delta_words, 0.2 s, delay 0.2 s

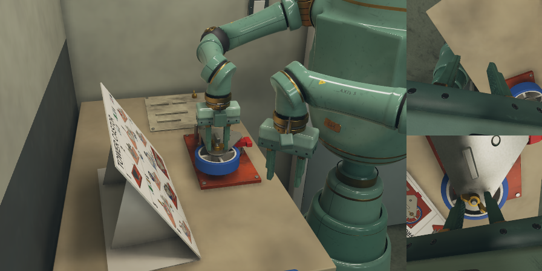R 37 537 939, 0 100 0, 99 0 13, 35. L 172 481 703, 1 100 0, -88 0 48, 49. Base. Camera 625, 0 47 88, 100 0 0

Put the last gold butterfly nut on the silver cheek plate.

R left 2 up 43 away 18 ccw 13 close 4 L right 0
